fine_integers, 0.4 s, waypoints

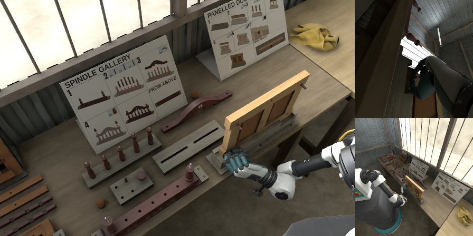R 172 -475 89, 41 -89 22, 82 46 35, 3, tips 18 32 107, 19 55 108, 6 44 67, -10 42 59, -22 41 54. Base. Camera 392 51 1051, -4 -57 -82, -100 8 0
17248,-47488,8940,9469,10068,-6511,319,1795,3161,10692,1936,5519,10754,644,4441,6656,-1008,4167,5862,-2177,4105,5371,0,0,0

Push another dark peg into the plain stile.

17227,-47490,8948,9462,10058,-6519,1149,1753,2672,10641,1835,6328,10721,644,4326,7362,-1003,4153,6318,-2129,3956,5727,12,14,3
